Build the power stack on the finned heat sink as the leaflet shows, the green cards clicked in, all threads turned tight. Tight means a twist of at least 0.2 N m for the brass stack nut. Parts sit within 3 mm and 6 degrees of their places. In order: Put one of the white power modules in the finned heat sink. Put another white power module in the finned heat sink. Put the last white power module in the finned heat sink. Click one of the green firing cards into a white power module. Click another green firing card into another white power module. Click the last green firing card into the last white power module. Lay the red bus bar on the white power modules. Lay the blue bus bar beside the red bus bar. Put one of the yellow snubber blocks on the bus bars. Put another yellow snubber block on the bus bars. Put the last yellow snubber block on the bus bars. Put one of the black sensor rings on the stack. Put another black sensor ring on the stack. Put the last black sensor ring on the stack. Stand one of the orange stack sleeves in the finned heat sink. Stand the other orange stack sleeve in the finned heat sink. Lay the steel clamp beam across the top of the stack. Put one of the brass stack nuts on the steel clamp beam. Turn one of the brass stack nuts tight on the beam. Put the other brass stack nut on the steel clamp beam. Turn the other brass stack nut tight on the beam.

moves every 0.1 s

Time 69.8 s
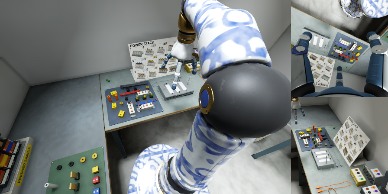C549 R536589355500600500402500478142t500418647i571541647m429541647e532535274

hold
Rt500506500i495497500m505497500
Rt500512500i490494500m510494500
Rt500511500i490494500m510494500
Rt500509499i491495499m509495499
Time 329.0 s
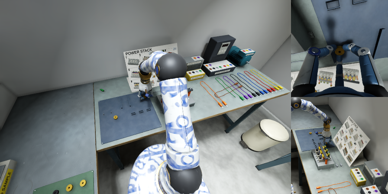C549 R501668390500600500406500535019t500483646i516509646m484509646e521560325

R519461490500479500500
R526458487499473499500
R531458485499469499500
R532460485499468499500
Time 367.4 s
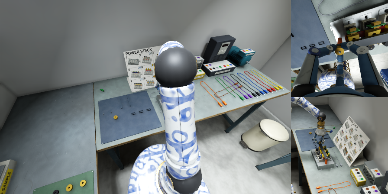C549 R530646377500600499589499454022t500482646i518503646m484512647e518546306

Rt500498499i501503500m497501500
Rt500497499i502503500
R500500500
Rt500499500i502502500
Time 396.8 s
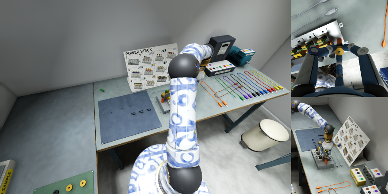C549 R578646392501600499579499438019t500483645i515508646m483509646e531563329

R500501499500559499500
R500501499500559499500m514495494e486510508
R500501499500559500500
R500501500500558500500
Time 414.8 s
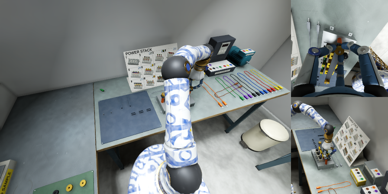C549 R578646392501600499511498401023t500482647i519504645m484514647e526566332

Rt500493499i504507500m494501500
Rt500492500i504508501m496500500
Rt500495500i502506501m497499500
Rt500499501
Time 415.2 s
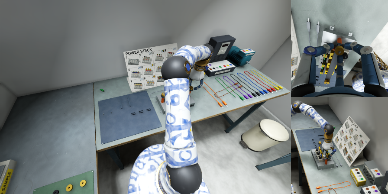C549 R578646392501600499511498401034t500474646i522511646m479514647e526566332

Rt500501500
hold
R500498500500499500500
R500494500501496500500
R498490500501492500500
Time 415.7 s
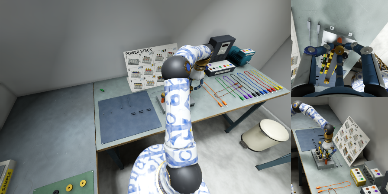C549 R578645392501600499513499401034t500475646i522512646m478513647e526566331

R495487498500487500500
R490487497500481500500e495492492
R484487495500474501500
R480489493500469500500
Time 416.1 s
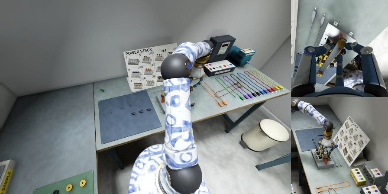C549 R574640391501600500539499408034t500475646i522512646m478513647e524562327

R478492492500467500500
R478496493500466500500
R480497494500466500500
R481498493499466500500
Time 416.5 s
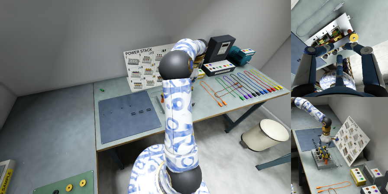C549 R565638388501600500577499437034t500475646i522512646m478513647e522556321

R481499493499466500500
R481500494500466501500
R482500494500466501500
R482499494500466500500
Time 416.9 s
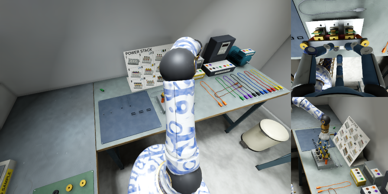C549 R557638385501600500598499481034t500475646i522512646m478513647e522551315

R482499494500466500500
R481500494500466500500
R482500494499466500500
R481500494499466500500
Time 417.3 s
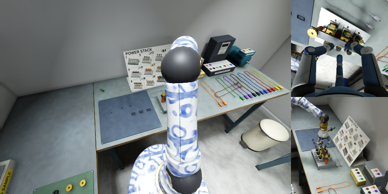C549 R549638383501600500595499530034t500475646i522512646m478513647e522548311

R480500494499466500500
R479499493500466501500
R478499492500466501500
R477500492500467500500
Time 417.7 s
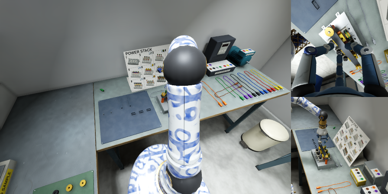C549 R541638380500600500570500572034t500475646i522512646m478513647e523545306

R476500492499468500500
R477500492499473500500
R481500494500480500500
R487500496500488500500
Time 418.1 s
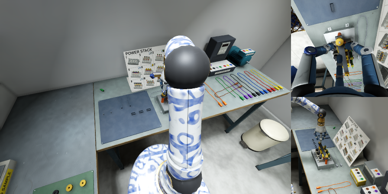C549 R532638377501600499537500593034t500475646i522512646m478513647e522544302

R494500498
hold
hold
R500500500500500500500
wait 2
